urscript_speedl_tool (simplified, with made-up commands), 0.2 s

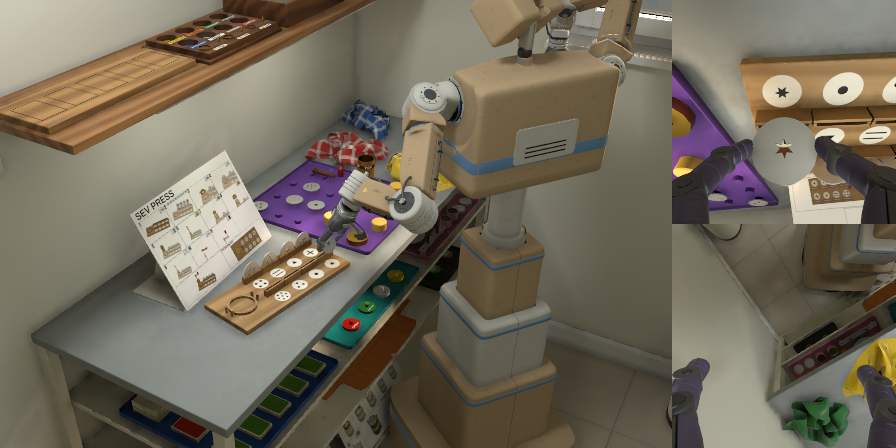R 701 957 2355, 0 100 0, -92 0 -39, 126, tips 0 -74 146, 0 74 147. L -26 1201 1817, -34 89 30, -66 0 -75, 50, tips 0 34 146, 0 -33 146. Base. Camera 1285, 0 53 85, 100 0 0

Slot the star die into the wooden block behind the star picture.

right: speedl(in_tool([-0.001, -0.003, 0.001, 0.00, 0.00, 0.00]), a=5)
right: rq_move(0)
right: set_thumb([0.000, 0.000, 0.000])
right: set_index([0.000, 0.000, 0.000])
left: speedl(in_tool([-0.007, -0.002, 0.007, 0.01, -0.42, -0.01]), a=5)
left: rq_move(182)
left: set_thumb([0.000, 0.000, 0.000])
left: set_index([0.000, 0.000, 0.000])
set_base([0.000, 0.000, 0.00])
